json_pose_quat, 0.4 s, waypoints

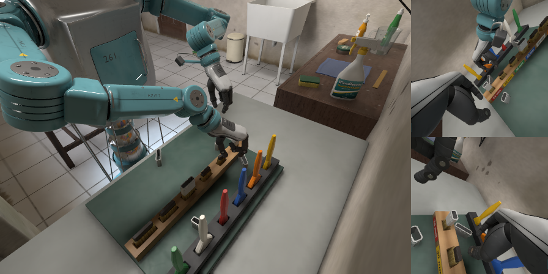R 575 -76 98, 5 3 -100, 91 41 6, 16, tips 15 25 124, 16 68 125, 7 43 74. L 474 49 157, 0 0 -100, -92 38 0, 14, tips 15 -26 124, 15 -68 125, 6 -43 74. Base. Camera 714 -502 562, -35 66 -67, 89 45 -3
{"right": {"position": [0.575, -0.076, 0.098], "rotation": [0.014, 0.543, 0.839, 0.026], "gripper": 0.016, "thumb": [0.015, 0.025, 0.124], "index": [0.016, 0.068, 0.125], "middle": [0.007, 0.043, 0.074]}, "left": {"position": [0.474, 0.049, 0.157], "rotation": [0.000, 0.555, -0.832, -0.002], "gripper": 0.014, "thumb": [0.015, -0.026, 0.124], "index": [0.015, -0.068, 0.125], "middle": [0.006, -0.043, 0.074]}, "base": [0.000, 0.000, 0.000]}

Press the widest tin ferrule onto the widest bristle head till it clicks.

{"right": {"position": [0.594, -0.037, 0.090], "rotation": [0.009, 0.463, 0.886, 0.029], "middle": [0.007, 0.044, 0.073]}, "left": {"position": [0.473, 0.049, 0.158], "thumb": [0.014, -0.026, 0.124], "middle": [0.006, -0.044, 0.074]}}
